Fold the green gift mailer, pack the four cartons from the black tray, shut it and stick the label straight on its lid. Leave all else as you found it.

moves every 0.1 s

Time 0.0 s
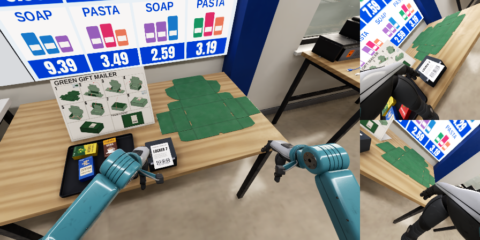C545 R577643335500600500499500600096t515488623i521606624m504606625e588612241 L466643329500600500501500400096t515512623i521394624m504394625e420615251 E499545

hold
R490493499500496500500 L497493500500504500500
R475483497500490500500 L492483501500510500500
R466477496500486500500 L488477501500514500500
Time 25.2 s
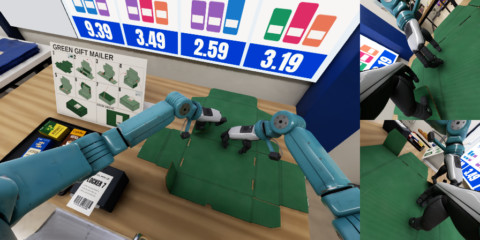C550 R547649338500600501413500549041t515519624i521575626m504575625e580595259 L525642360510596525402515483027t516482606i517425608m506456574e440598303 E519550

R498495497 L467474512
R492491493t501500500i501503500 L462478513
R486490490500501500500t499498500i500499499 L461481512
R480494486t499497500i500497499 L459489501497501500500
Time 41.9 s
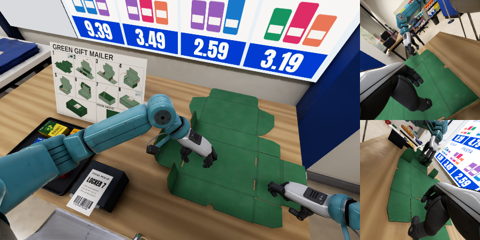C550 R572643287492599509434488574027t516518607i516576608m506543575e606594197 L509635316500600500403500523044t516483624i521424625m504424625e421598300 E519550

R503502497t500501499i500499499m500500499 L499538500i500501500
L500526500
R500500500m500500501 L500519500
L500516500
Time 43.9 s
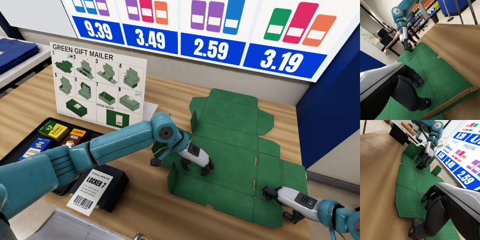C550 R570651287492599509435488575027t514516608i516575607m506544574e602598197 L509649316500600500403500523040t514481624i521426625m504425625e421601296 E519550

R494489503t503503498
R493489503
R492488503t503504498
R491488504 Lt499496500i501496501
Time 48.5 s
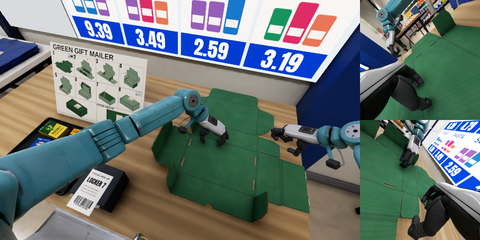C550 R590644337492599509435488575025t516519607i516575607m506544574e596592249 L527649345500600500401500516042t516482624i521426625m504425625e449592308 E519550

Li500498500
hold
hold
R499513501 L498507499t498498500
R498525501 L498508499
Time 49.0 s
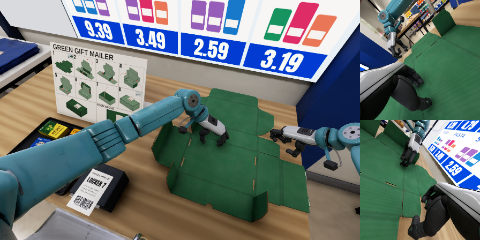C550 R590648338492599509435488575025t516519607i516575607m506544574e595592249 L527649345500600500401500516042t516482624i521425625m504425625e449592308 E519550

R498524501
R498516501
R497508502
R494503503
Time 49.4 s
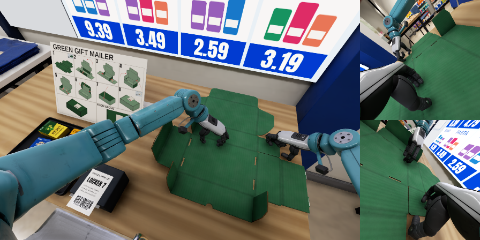C550 R589653338492599509435488575025t516519607i516575607m506544574e592593251 L527649345500600500401500516042t515482624i521425625m504425625e449592308 E519550

R494501503 Lm499501500
R495500502
R495497502
R496494502 Li500498501
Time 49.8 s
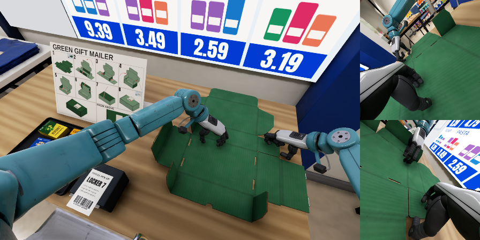C550 R587652338492599509435488575027t515517607i516575607m506544574e592594251 L527649345500600500401500516042t515482624i521425625m503425625e449592308 E519550

R495491502
R494490502
R493489503t503502498 Lt498497500
R493489503 Lm501499500
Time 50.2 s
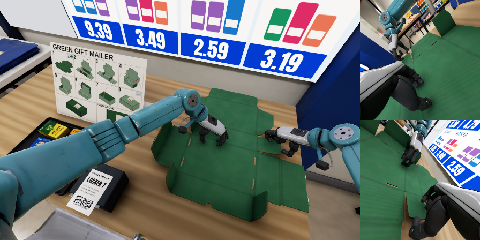C550 R586648339492599509435488575027t515517607i516575607m506544574e593593250 L527649345500600500401500516042t515482625i521426626m503425625e449592308 E519550

R492489503t504503498
R490489504
R488489504 Li501497500
R486488505t504502499 Lt499496499i501496500
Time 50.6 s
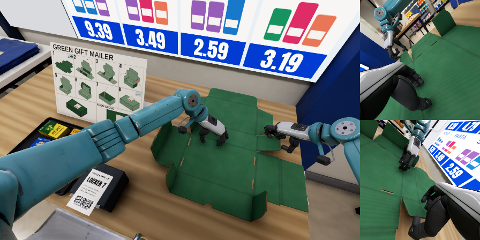C550 R584642340493599509435488575025t515518606i516575607m506544574e594593250 L527649345500600500401500516042t515482625i521426625m504425625e449592308 E519550

R483488506
R480489507t505502499
R476490508 Lt499496500
R472493509 Li500496501
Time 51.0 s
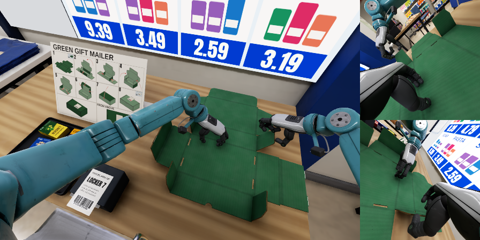C550 R576635343492599509435488575023t518521605i516575607m506544574e593592251 L527649345500600500401500516041t514481624i521425625m504424625e449592308 E519550

R471498509 Lm500501500
R470503510t502498501
R471513509t501497502 Lt500498500
R473522509t500496502
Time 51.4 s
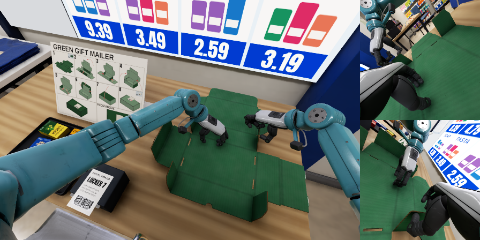C550 R564637346492599509435488575024t520520606i516575607m506544574e588593255 L527649345500600500401500516040t514481624i521425625m504425625e449592308 E519550

R475525509t498497502
R477524509t497498501 Lt500498500
R482524507 Lt500499500
R489522505t498499500
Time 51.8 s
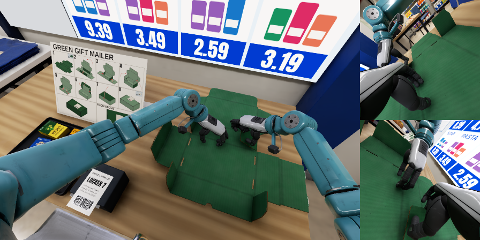C550 R555647350492599509435488575026t517517607i516575607m506544574e580595258 L527649345500600500401500516041t515481624i521425625m504425625e449592308 E519550

R495513502
R500501500t499500500
R509484498 Lt501499500
R517472495 L499507498
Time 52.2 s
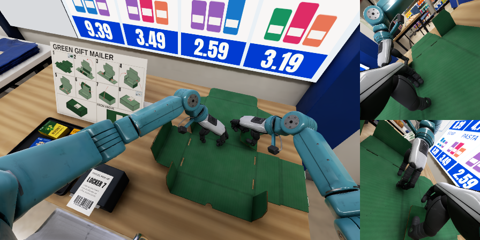C550 R557644349492599509435488575027t516517607i516575607m506544574e580595258 L527649345500600500401500516041t515481624i521425625m504425625e449592308 E519550

R526469492t500501500 L499501498
R533474489 L500494496
R538478487 L505490489500499500500t501500500
R539482484 L510490481t500501500i500502499
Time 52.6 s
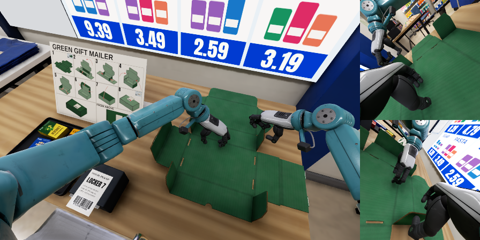C550 R571633344492599509435488575026t516518607i516575607m506544574e590593253 L528646341500600500401500516042t515480624i521422626m504425625e448593307 E519550

R536489473500499500500 L513495476500499500500
R533496462500497500500 L515498474500498500500
R531503457500496500500 L515501473i500501500
R530509457499496500500 L513502476500499500500
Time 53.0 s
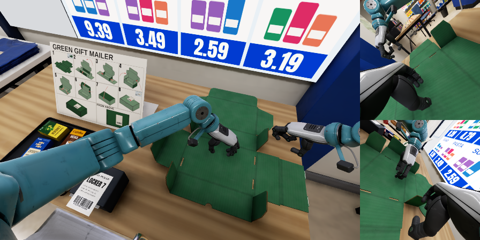C550 R586632328492599510432487572026t516518607i516575607m506544574e600594240 L534645331500600500401500514041t515481624i521424625m504425625e448596304 E519550

R529517458499496500500 L509507484
R528522460500497500500 L505510492
R527524463500497500500 L501512497
R524522467499497500500 L500511499
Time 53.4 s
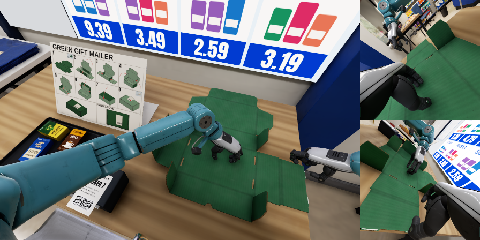C550 R598641311492599509429488569026t516518607i516575607m506544574e606595224 L536649327500600500401500513041t515482624i521425625m504425625e449598302 E519550

R515515479
R507508491
R503504498
Lm500499500
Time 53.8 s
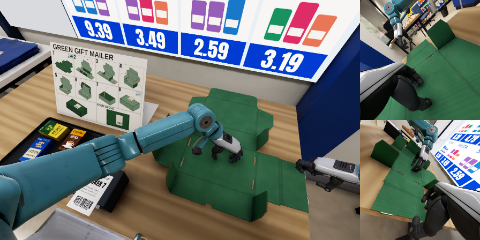C550 R601644307491599509428488568026t516518607i516575607m506544574e607595220 L537649327500600500401500513042t515482624i521426625m504425625e450598302 E519550

R500500500
hold
R499503501 Li500499501
R498513502 L498507500t499498500
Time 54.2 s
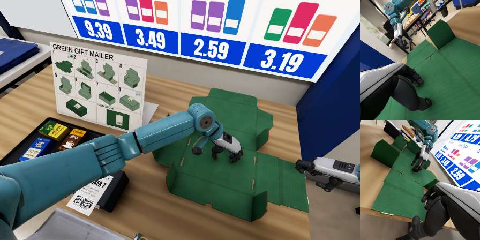C550 R600645307491599508428488568026t516518607i516575607m506544574e606595220 L537649327500600500401500513042t515482624i521426625m504425625e450598302 E519550

R497523503500499500500 L498508500i500498501
R498522502
R498516502
R497508502 Li500497500
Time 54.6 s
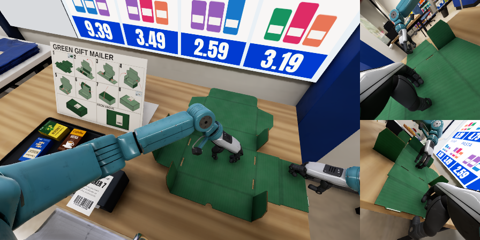C550 R599653307491599508427488568026t516518607i516575607m506544574e604597223 L537649327501600500401501513042t515482624i521426626m504425625e449598302 E519550

R494503503
R494500503 Lt499497500
R496500502
R496497502t501501499
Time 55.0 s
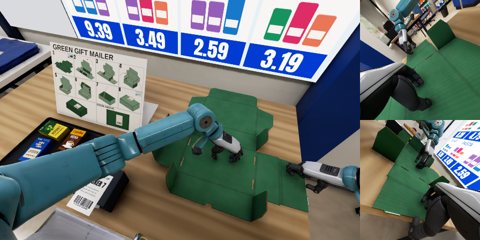C550 R598653308492599508427488568027t515517607i516575607m506544574e603598223 L536649328500600500401500513042t515482624i521426625m504425625e449598302 E519550

R496494502
R496491502 Li500496500
R495490502t502503498 Lt499497500
R494489503t503503498 Li501496501
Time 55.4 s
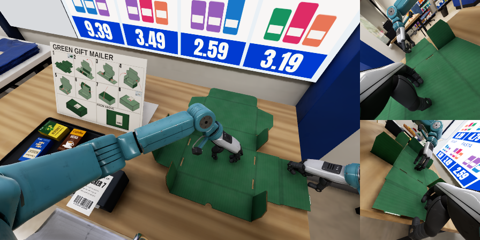C550 R597649308492599508427489568027t515517607i516575607m506544574e604597222 L536649328500600500401500513043t515482624i521425625m504425625e449598302 E519550

R492489503
R491489503t503504498 L499508500t500496500
R490490504t504504498 Li500497501
R489489505
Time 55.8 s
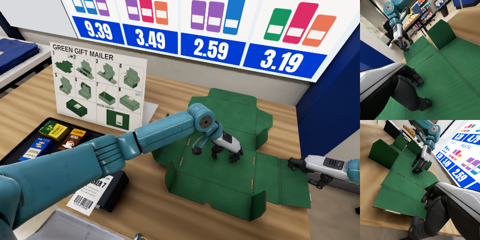C550 R595644309492599508427489568026t516518606i516575607m506544574e605596222 L536649328500600500401500513043t515483625i521426625m504425625e449598302 E519550

R487489505 Lt500495500
R484489506 Li500495501
R480489506
R476490508 Lt500494499i500495500
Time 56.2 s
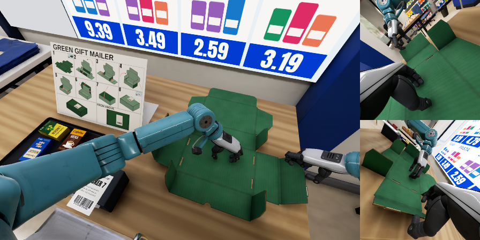C550 R590638311492599508427489568024t518520605i516575607m506544574e605596223 L536649328500600500401500513042t515482625i521426626m504425625e450598302 E519550

R473493509
R472497509
R472502509t501499501
R472511510t500498501
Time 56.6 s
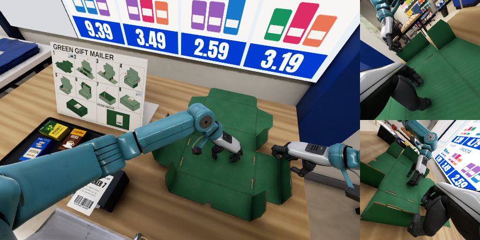C550 R578635315492599508427488568022t519522605i516575607m506544574e603597226 L536649328500600500401500513042t515482624i521424625m504425625e450598302 E519550

R475519508 Lt501495500
R485517505t498497502
hold
hold
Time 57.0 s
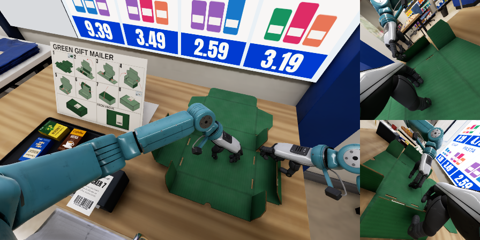C550 R573640316492599508427488568025t517519606i516575607m506544574e599600228 L536649328500600500401500513042t515482625i521425625m504425625e450598302 E519550

Rt499499500
R499502501i500498500
R494511504i500495501
R488520507 Li500497501
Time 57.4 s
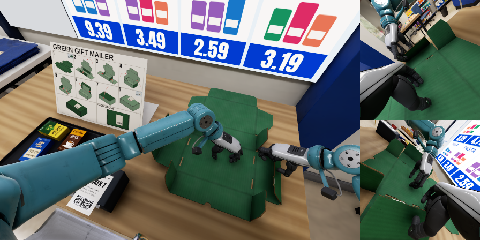C550 R571643317492599508427488568024t516518606i517572608m506544574e598600228 L536649328500600501401500513042t515482625i521425625m504425625e450598302 E519550

R489518505500497501500i501495500 Lt501495499
R495510501500494501500i501495500
R505497496500493500500i501495500
R514488493500492500500i500495500 Lt501497500
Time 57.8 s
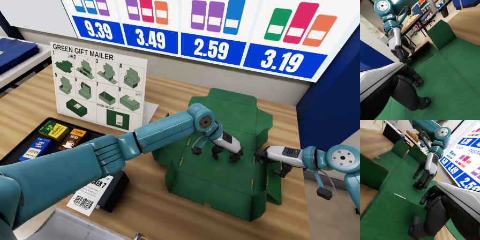C550 R571644317491599507422488561021t516518606i518566608m506544574e597601230 L537649328501600500401501513039t515479624i521426625m504425625e450598302 E519550

R521485491500491500500i500495500
R524488491500490500500i500495500 Lt501498500
R522493490500490500500i501495500 Lt501499500i500495500
R520498491500491500500i501495500
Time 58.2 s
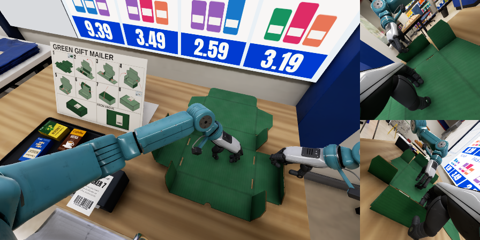C550 R580639313490599507414488549018t516518606i518560608m506543574e602596230 L537649328501600500401501513039t515479624i521425625m504425625e449598302 E519550

R516502493499492500500i501495500 Lt501500500
R511503496499493500500i500495500 Li500495501
R506504497i500495500 Lt501501501
R504504498i500495499 Lt501502501
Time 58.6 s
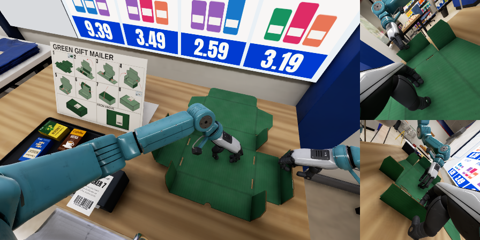C550 R584639311489599506410488542016t516518606i519554609m506543573e604594231 L537649328501600500401500513039t515479624i521425625m504425625e450598302 E519550

R503504498t500502500i500498499m500500501
R502504499t500505499i501497497m500500499
Rt500507499i501495496m500500497 Lt501503500
Rt501506499m500500497
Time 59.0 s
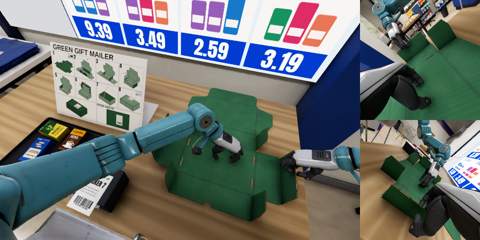C550 R585640310489599505410488542008t516524606i520551605m507543570e604594231 L537649328500600500401500513040t515480624i521425625m504425625e450598302 E519550

Rt501506499i501494498m500500497
Rt501505499i501495499m500500497 Lt501503501
Rt501505499i501495499m500500497 Lt501504501
Rt501506499i501495498m500500497
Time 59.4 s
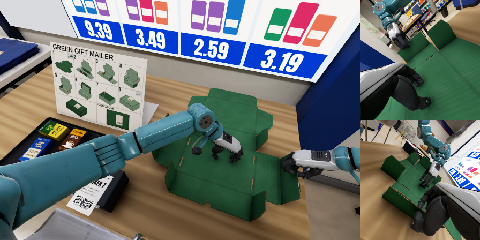C550 R585640310489599505410488543000t517530605i521545604m507543566e604594231 L537649328501600500401501513040t515480624i521425626m504425625e450598302 E519550

Rt501506499m500500497 Lt500504501i500494500
R500500501i501495498m500501498 Lt500505501
R500501501m500501498
Ri501494496m500501499 Li500498500
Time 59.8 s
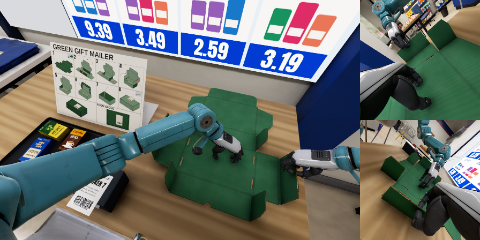C550 R584640310489599505410488542000t517532606i520547606m507544564e604594231 L537649328500600501401500513043t515481625i521421625m504425625e450598302 E519550

Rm500501499 Li499500500
Li500501500
R500499502499500498500 Lt501505500
R498493502498500496500 Li500502500
